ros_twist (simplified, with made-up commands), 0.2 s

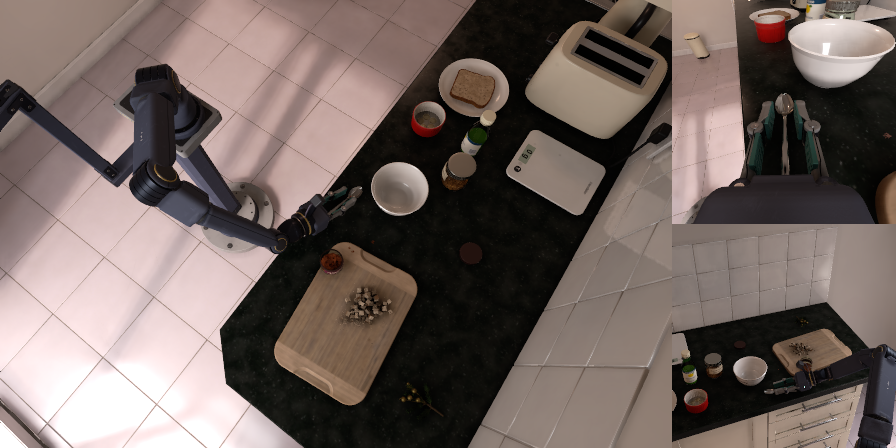R 589 85 28, 25 92 -30, 96 -26 0, 26. Camera 821 -250 1029, -20 25 -95, 81 58 -2

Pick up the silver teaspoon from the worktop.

twist: {linear: {x: -0.002, y: -0.011, z: 0.055}, angular: {x: 0.00, y: 0.00, z: 0.00}}
gripper: {position: 0.026}
